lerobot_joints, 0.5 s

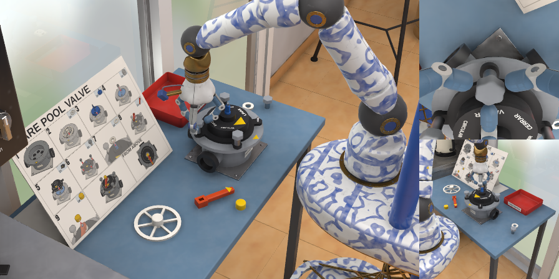R joints -38 26 -28 102 15 55 76, 495 123 127, 0 0 -100, 31 -95 0, 35, tips 0 -26 133, 22 13 133, -22 12 132. Torso joints 489. Base. Camera -188 1262 1195, 38 -66 -64, -87 -49 0
{"j1.pos": -37.5, "j2.pos": 26.3, "j3.pos": -27.7, "j4.pos": 102.4, "j5.pos": 14.5, "j6.pos": 54.9, "j7.pos": 75.9, "grip.pos": 24, "thumb_x.pos": 0.0, "thumb_y.pos": -25.8, "thumb_z.pos": 132.7, "index_x.pos": 21.9, "index_y.pos": 12.6, "index_z.pos": 132.7, "middle_x.pos": -21.6, "middle_y.pos": 12.4, "middle_z.pos": 132.1, "t1.pos": 488.7, "forward.pos": 0.0, "left.pos": 0.0, "turn_left.pos": 0.0}

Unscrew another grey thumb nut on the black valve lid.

{"j1.pos": -46.3, "j2.pos": 28.8, "j3.pos": -39.4, "j4.pos": 102.6, "j5.pos": 21.3, "j6.pos": 56.2, "j7.pos": 126.0, "grip.pos": 19, "thumb_x.pos": 0.0, "thumb_y.pos": -20.8, "thumb_z.pos": 132.7, "index_x.pos": 17.9, "index_y.pos": 9.6, "index_z.pos": 132.7, "middle_x.pos": -17.6, "middle_y.pos": 10.4, "middle_z.pos": 133.1, "t1.pos": 488.7, "forward.pos": 0.0, "left.pos": -0.1, "turn_left.pos": 0.0}
